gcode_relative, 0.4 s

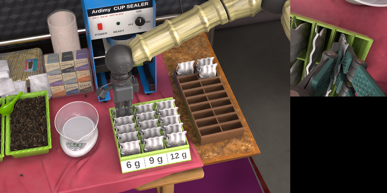R 807 -197 80, 1 0 -100, 66 -75 1, 5. Base. Camera 235 641 1274, 34 -58 -74, -87 -48 -2

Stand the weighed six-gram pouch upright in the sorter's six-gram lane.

G91 G1 X0.6 Y0.2 Z-0.2 A0.1 B-0.2 C-0.1 S20.0
